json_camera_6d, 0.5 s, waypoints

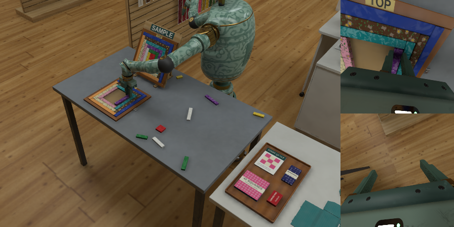R 151 -841 2661, -22 48 85, 78 -44 45, 110. L -262 -122 2042, -3 76 65, 76 44 -48, 20. Base. Camera 1313, 0 -74 -67
{"right": {"position": [0.151, -0.841, 2.661], "rotation": [-0.591, -0.758, 0.275, 0.777, -0.444, 0.447], "gripper": 0.110}, "left": {"position": [-0.262, -0.122, 2.042], "rotation": [0.653, -0.480, 0.586, 0.757, 0.441, -0.482], "gripper": 0.020}, "base": [0.000, 0.000, 0.000]}

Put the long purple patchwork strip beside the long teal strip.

{"right": {"position": [0.151, -0.841, 2.661], "rotation": [-0.591, -0.758, 0.276, 0.777, -0.443, 0.447], "gripper": 0.110}, "left": {"position": [-0.260, -0.116, 2.041], "rotation": [0.649, -0.513, 0.562, 0.761, 0.434, -0.482], "gripper": 0.035}, "base": [0.000, 0.000, 0.000]}
